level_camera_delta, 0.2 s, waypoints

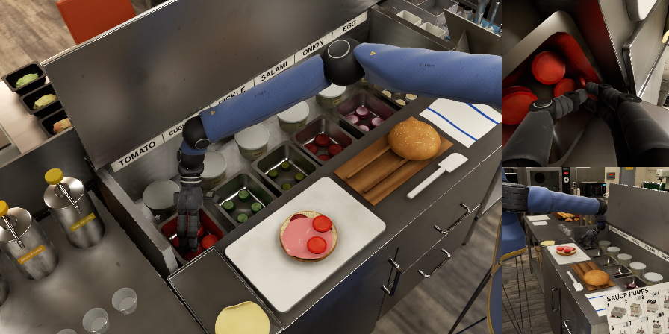R -267 1303 796, -7 75 -66, -9 -66 -75, 0, tips 0 -8 176, 15 8 177, -15 8 177. Base. Camera 1369, -5 77 64, 100 7 0

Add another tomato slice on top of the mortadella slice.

R500498499501499500500t500499500i500500500m500500500 B500500500
